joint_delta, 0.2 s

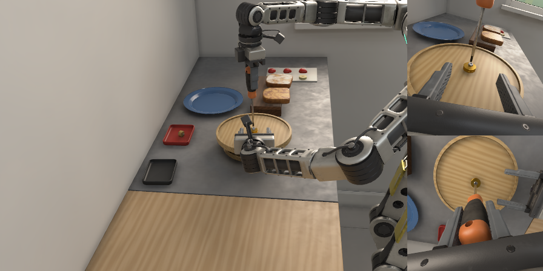R joints 94 -6 -78 46 85 -101 22, 533 38 1086, 0 0 -100, -50 87 0, 33. L joints 52 45 -71 73 -24 54 -103, 514 112 957, 15 -97 -18, -99 -15 0, 69. Torso joints 462. Base. Camera 295 1351 1686, 25 -83 -50, -96 -25 -7

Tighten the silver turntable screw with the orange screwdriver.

R499496506495493497202467 L500500500501500500499500 B500500500
